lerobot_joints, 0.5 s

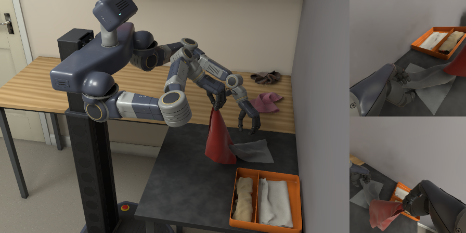R joints 7 103 -78 103 60 -102 90, 452 42 323, 14 0 -99, 99 0 14, 0, tips 14 39 125, 21 50 126, 4 50 126, -13 47 121, -28 49 110. L joints 61 78 -104 80 103 -36 -6, 557 242 86, -8 -29 -95, -94 34 -2, 31, tips 15 -24 125, 21 -70 125, 4 -70 125, -12 -70 122, -28 -72 110. Torso joints 571. Base. Camera 689 -1295 1129, -25 81 -54, 96 29 -1
{"right_j1.pos": 7.2, "right_j2.pos": 102.9, "right_j3.pos": -78.1, "right_j4.pos": 102.8, "right_j5.pos": 59.7, "right_j6.pos": -101.6, "right_j7.pos": 89.9, "right_grip.pos": 0, "right_thumb_x.pos": 14.1, "right_thumb_y.pos": 39.3, "right_thumb_z.pos": 124.9, "right_index_x.pos": 20.7, "right_index_y.pos": 50.2, "right_index_z.pos": 125.6, "right_middle_x.pos": 4.4, "right_middle_y.pos": 50.1, "right_middle_z.pos": 125.7, "right_ring_x.pos": -13.0, "right_ring_y.pos": 47.3, "right_ring_z.pos": 121.2, "right_little_x.pos": -28.0, "right_little_y.pos": 49.1, "right_little_z.pos": 109.6, "left_j1.pos": 60.9, "left_j2.pos": 78.4, "left_j3.pos": -104.0, "left_j4.pos": 79.6, "left_j5.pos": 102.8, "left_j6.pos": -36.3, "left_j7.pos": -6.5, "left_grip.pos": 32, "left_thumb_x.pos": 14.8, "left_thumb_y.pos": -24.1, "left_thumb_z.pos": 124.6, "left_index_x.pos": 21.1, "left_index_y.pos": -69.7, "left_index_z.pos": 125.3, "left_middle_x.pos": 4.1, "left_middle_y.pos": -69.7, "left_middle_z.pos": 125.0, "left_ring_x.pos": -12.2, "left_ring_y.pos": -69.8, "left_ring_z.pos": 121.8, "left_little_x.pos": -27.6, "left_little_y.pos": -72.4, "left_little_z.pos": 109.6, "t1.pos": 571.3, "forward.pos": 0.0, "left.pos": 0.0, "turn_left.pos": 0.0}

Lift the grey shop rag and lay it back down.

{"right_j1.pos": 7.2, "right_j2.pos": 103.0, "right_j3.pos": -78.0, "right_j4.pos": 102.8, "right_j5.pos": 59.7, "right_j6.pos": -101.6, "right_j7.pos": 89.9, "right_grip.pos": 0, "right_thumb_x.pos": 17.4, "right_thumb_y.pos": 62.0, "right_thumb_z.pos": 115.5, "right_index_x.pos": 19.5, "right_index_y.pos": 37.5, "right_index_z.pos": 120.3, "right_middle_x.pos": 4.8, "right_middle_y.pos": 44.6, "right_middle_z.pos": 122.9, "right_ring_x.pos": -13.0, "right_ring_y.pos": 47.1, "right_ring_z.pos": 121.1, "right_little_x.pos": -28.0, "right_little_y.pos": 49.1, "right_little_z.pos": 109.6, "left_j1.pos": 51.2, "left_j2.pos": 78.1, "left_j3.pos": -108.2, "left_j4.pos": 74.5, "left_j5.pos": 96.9, "left_j6.pos": -31.1, "left_j7.pos": -3.3, "left_grip.pos": 32, "left_thumb_x.pos": 14.9, "left_thumb_y.pos": -24.1, "left_thumb_z.pos": 124.6, "left_index_x.pos": 21.1, "left_index_y.pos": -69.6, "left_index_z.pos": 125.3, "left_middle_x.pos": 4.0, "left_middle_y.pos": -69.6, "left_middle_z.pos": 125.0, "left_ring_x.pos": -12.3, "left_ring_y.pos": -69.6, "left_ring_z.pos": 121.8, "left_little_x.pos": -27.6, "left_little_y.pos": -72.2, "left_little_z.pos": 109.6, "t1.pos": 570.7, "forward.pos": 0.1, "left.pos": 0.0, "turn_left.pos": 0.0}
